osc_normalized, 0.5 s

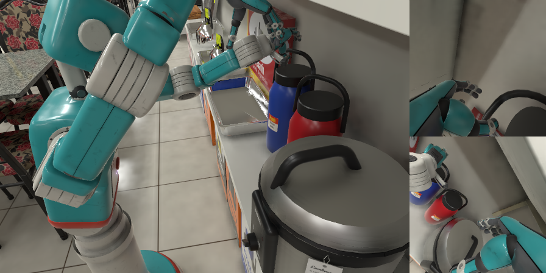R 412 -59 459, 0 0 -100, 100 0 0, 63, tips 10 -8 81, 14 69 82, 3 70 83, -8 70 80, -19 69 68. L 592 184 354, 66 40 -64, -55 -33 -77, 40, tips 10 -6 82, 15 -56 82, 4 -56 83, -6 -26 43, -14 -26 39. Camera 283 -505 599, 6 81 -58, 99 -13 -8

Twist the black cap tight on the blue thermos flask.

[-0.001, 0.002, 0.001, 0.000, 0.000, 0.000, -1.00, 0.000, 0.000, 0.000, 0.000, 0.000, 0.000, 0.000, 0.000, 0.000, 0.000, 0.000, 0.000, 0.000, 0.000, 0.000, 0.071, 0.042, -0.071, -0.002, 0.001, -0.013, 0.08, 0.000, -0.038, 0.000, 0.000, 0.031, 0.000, 0.000, 0.032, 0.000, 0.000, 0.000, 0.000, 0.000, 0.000, 0.000]
